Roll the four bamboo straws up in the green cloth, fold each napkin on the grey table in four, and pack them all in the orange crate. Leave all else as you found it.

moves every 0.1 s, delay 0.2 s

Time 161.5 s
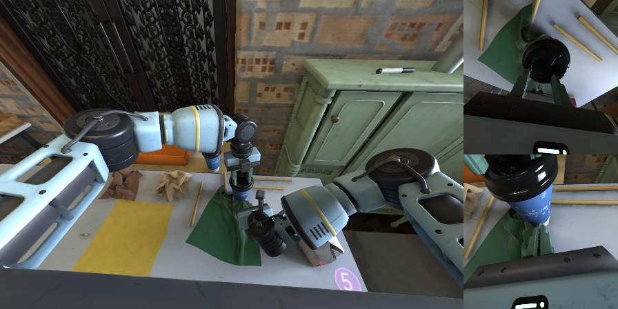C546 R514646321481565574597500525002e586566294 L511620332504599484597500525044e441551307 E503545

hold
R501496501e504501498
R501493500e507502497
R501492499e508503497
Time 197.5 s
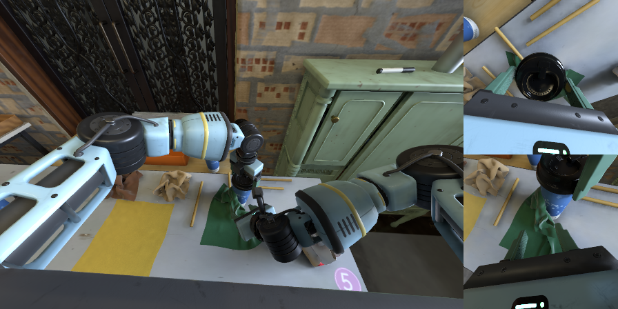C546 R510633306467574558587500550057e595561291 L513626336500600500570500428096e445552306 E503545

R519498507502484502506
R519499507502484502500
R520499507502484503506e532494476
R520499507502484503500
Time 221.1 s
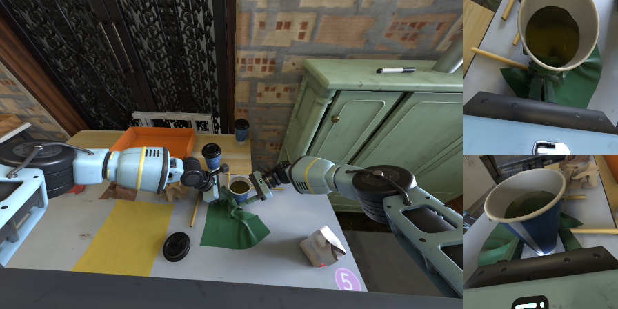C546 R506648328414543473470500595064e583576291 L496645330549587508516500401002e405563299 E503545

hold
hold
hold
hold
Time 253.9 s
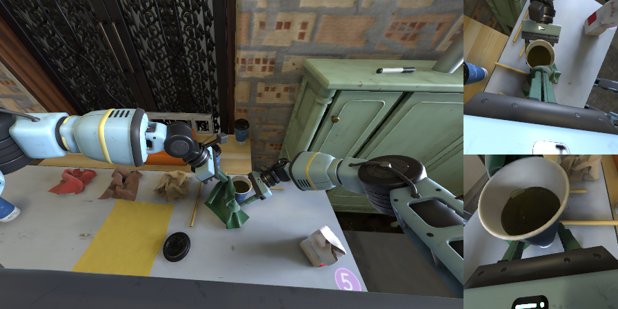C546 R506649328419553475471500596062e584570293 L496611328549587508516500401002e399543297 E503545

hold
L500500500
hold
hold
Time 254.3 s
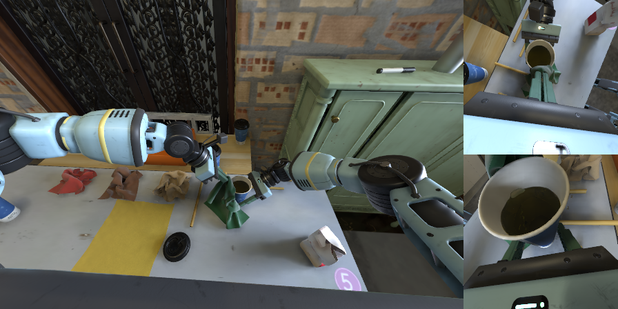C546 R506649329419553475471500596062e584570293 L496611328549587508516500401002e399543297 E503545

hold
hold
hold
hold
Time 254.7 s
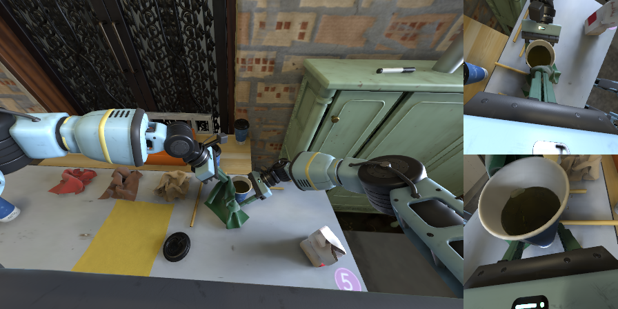C546 R506649329419553475471500596062e584570293 L496611328549587508516500401002e399543297 E503545

hold
hold
hold
hold
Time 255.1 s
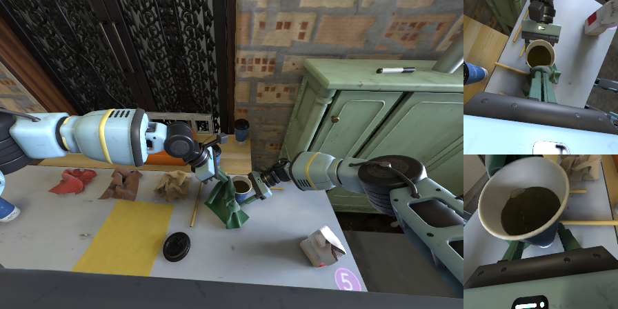C546 R506649329419553475471500596062e584570293 L496611328549587508516500401002e399543297 E503545

hold
hold
hold
hold
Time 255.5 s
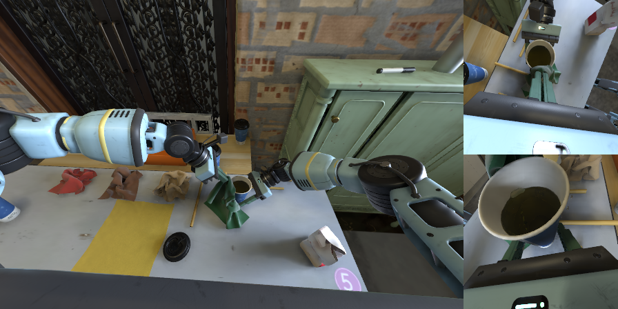C546 R506649329419553475471500596062e584570293 L496611328549587508516500401002e399543297 E503545

hold
hold
hold
hold
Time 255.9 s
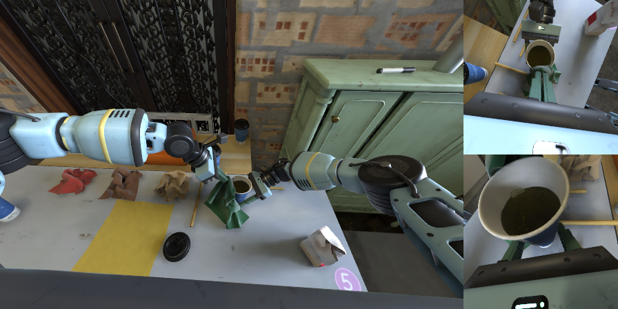C546 R506649329419553475471500596062e584570293 L496611328549587508516500401002e399543297 E503545

hold
hold
hold
hold
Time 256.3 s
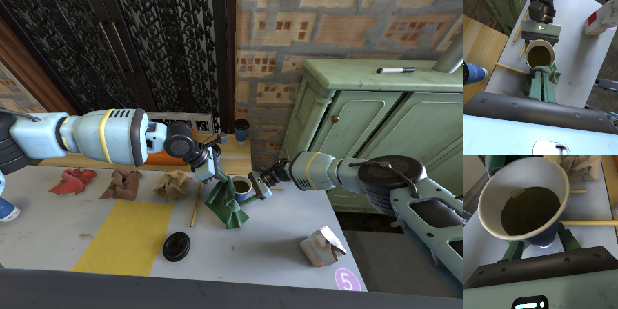C546 R506649329419553475471500596062e584570293 L496611328549587508516500401002e399543297 E503545

hold
hold
hold
hold
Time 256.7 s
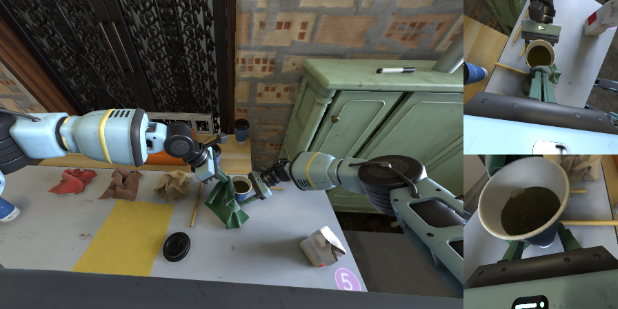C546 R506649329419553475471500596062e584570293 L496611328549587508516500401002e399543297 E503545

hold
hold
hold
hold
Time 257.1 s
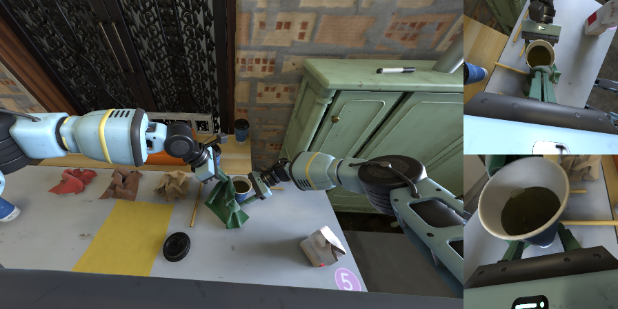C546 R506649329419553475471500596062e584570293 L496611328549587508516500401002e399543297 E503545

hold
hold
hold
hold
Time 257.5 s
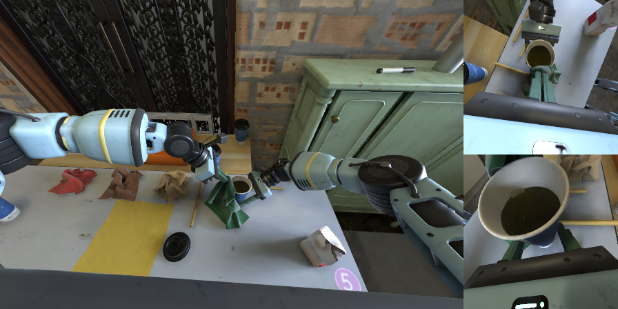C546 R506649329419553475471500596062e584570293 L496611328549587508516500401002e399543297 E503545

hold
hold
hold
hold
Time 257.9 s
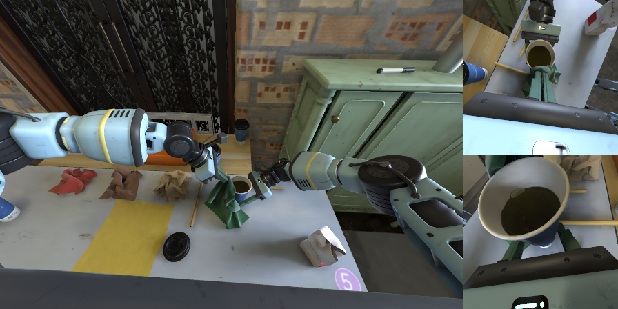C546 R506649329419553475471500596062e584570293 L496611328549587508516500401002e399543297 E503545

hold
hold
L497498497
L493497495
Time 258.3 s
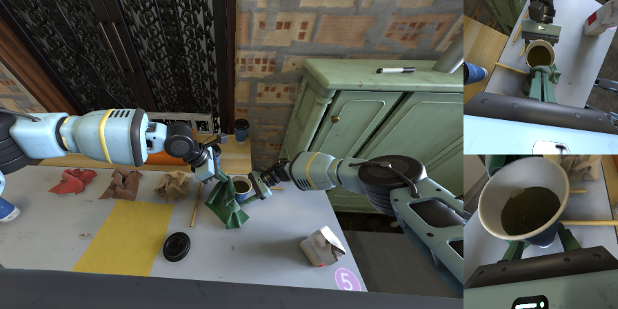C546 R506649329419553475471500596062e584570293 L496611328549587508516500401002e399543297 E503545

L491496494
L492496495
L496497496
hold
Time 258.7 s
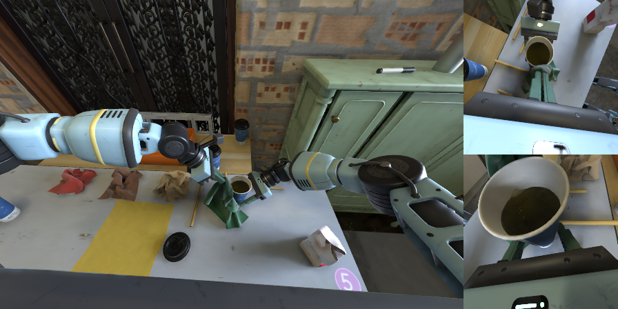C546 R506649329419553475471500596062e584570293 L493609326549587508516500401002e396543296 E503545

hold
hold
hold
L496499496
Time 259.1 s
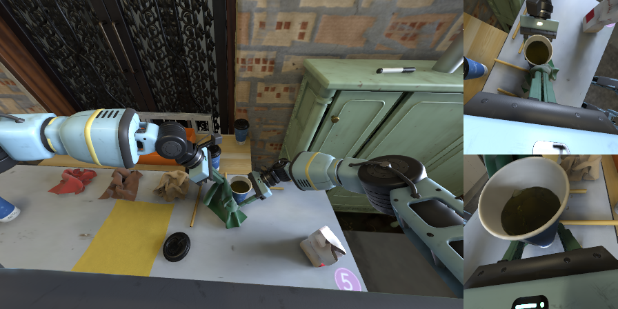C546 R506649329419553475471500596062e584570293 L492609326549587508516500401002e395542295 E503545

L492499491
L490500489
L491500490
L495500494
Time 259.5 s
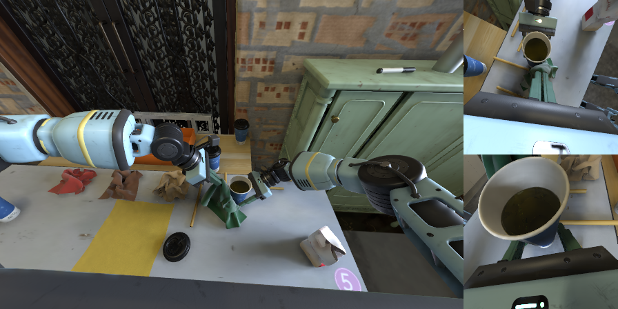C546 R506649329419553475471500596062e584570293 L490609323549587508516500401002e393542294 E503545

hold
hold
hold
hold
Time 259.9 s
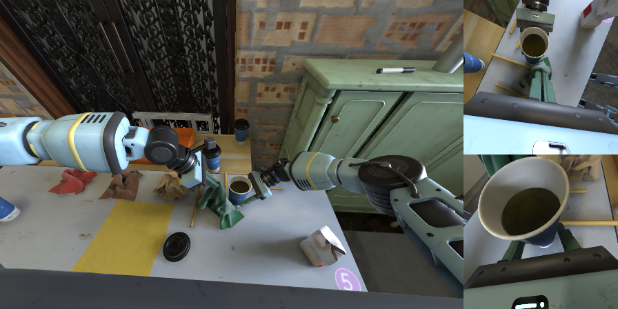C546 R506649328419553475470500596062e584570293 L488609321549587508516500401002e390542292 E503545

hold
hold
hold
hold
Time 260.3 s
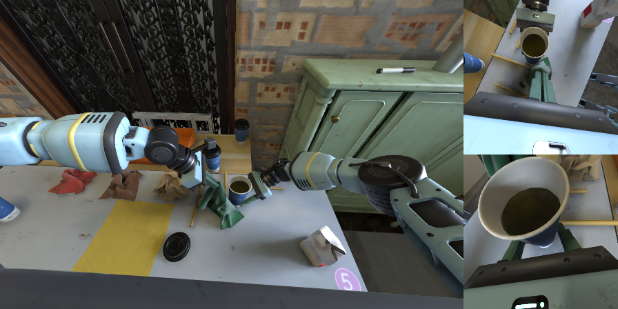C546 R506649328419553475470500596062e584570293 L488609321549587508516500401002e390542292 E503545

hold
hold
hold
hold
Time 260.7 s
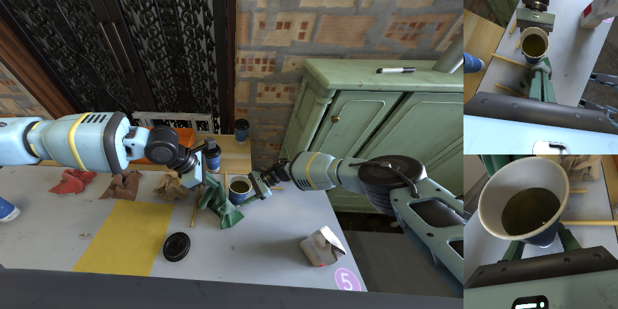C546 R506649328419553475470500596062e584570293 L488609321549587508516500401002e390542292 E503545

hold
hold
hold
hold
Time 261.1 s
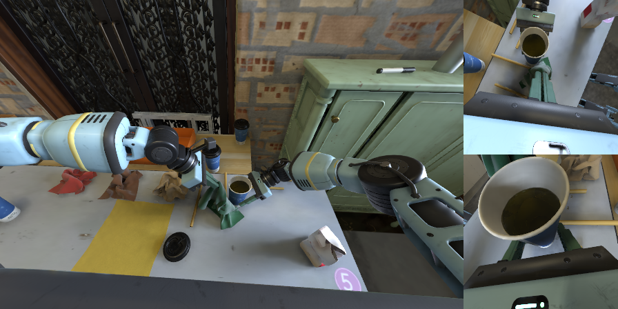C546 R506649328419553475470500596062e584570293 L488609321549587508516500401002e390542292 E503545

hold
hold
hold
hold
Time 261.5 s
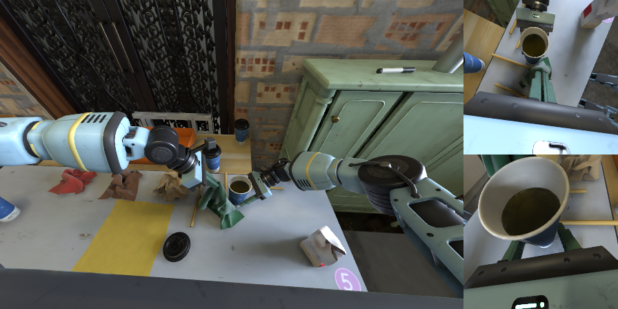C546 R506649328419553475470500596062e584570293 L488609321549587508516500401002e390542292 E503545

hold
hold
hold
hold
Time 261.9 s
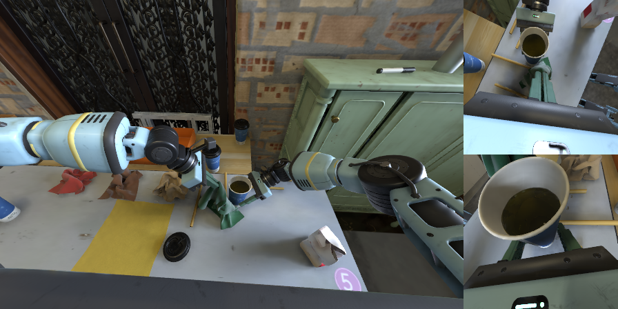C546 R506649328419553475470500596062e584570293 L488609321549587508516500401002e390542292 E503545

hold
hold
hold
hold
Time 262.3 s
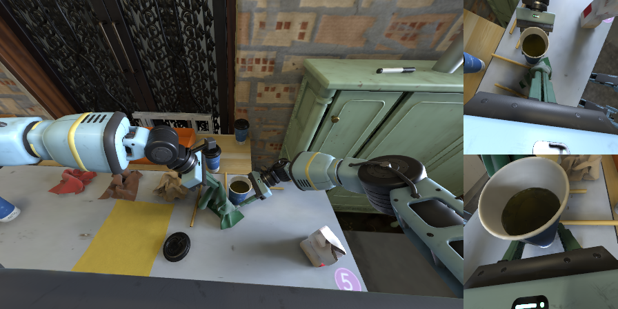C546 R506649328419553475471500596062e584570293 L488609321549587508516500401002e390542292 E503545

hold
hold
hold
hold
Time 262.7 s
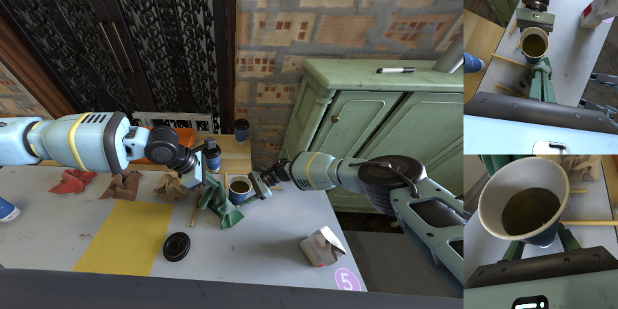C546 R506649328419553475471500596062e584570293 L488609321549587508516500401002e390542292 E503545

hold
hold
hold
hold
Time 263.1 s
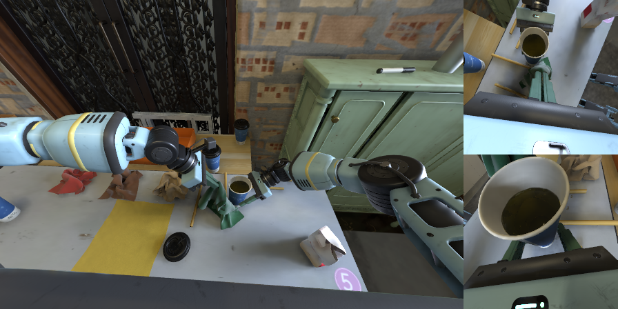C546 R506649328419553475471500596062e584570293 L488609321549587508516500401002e390542292 E503545

hold
hold
hold
hold
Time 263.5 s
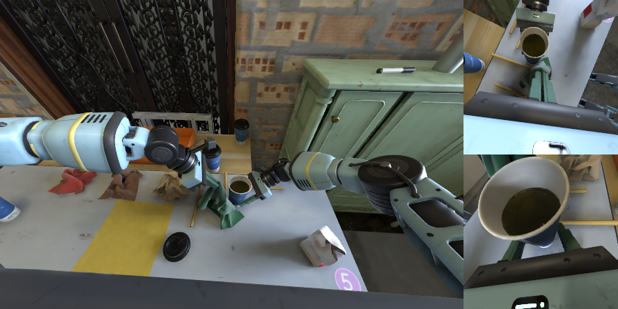C546 R506649328419553475471500596062e584570293 L488609321549587508516500401002e390542292 E503545

hold
hold
hold
hold
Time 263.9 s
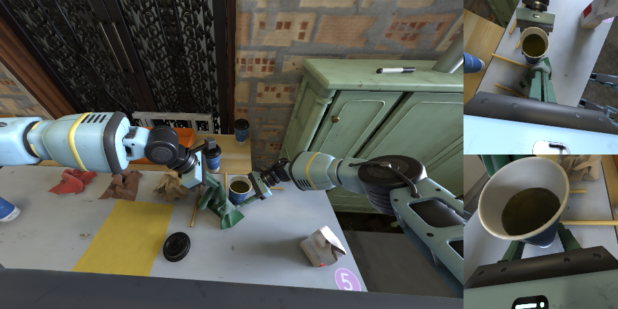C546 R506649328419553475470500596062e584570293 L488609321549587508516500401002e390542292 E503545

hold
hold
hold
hold
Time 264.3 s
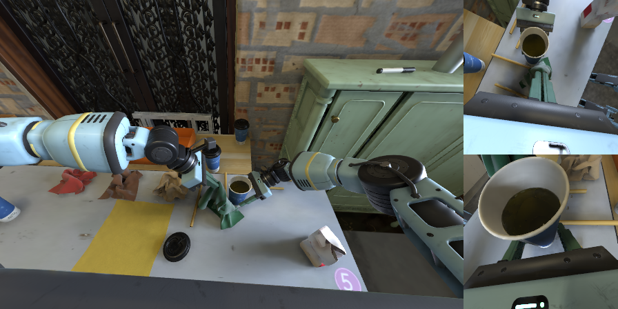C546 R506649328419553475470500596062e584570293 L488609321549587508516500401002e390542292 E503545

hold
hold
hold
hold
